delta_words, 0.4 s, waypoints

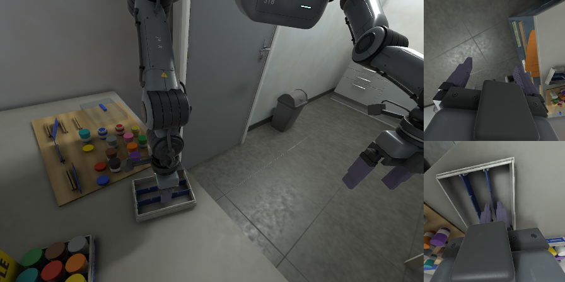R -66 497 338, -1 100 0, 38 0 -93, 14. L 396 292 276, 0 100 0, -100 0 -9, 94. Base. Camera 527, 9 63 77, 99 -14 0

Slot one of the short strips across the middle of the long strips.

R left 11 up 28 away 6 tipaway 0 L right 0 B500500500
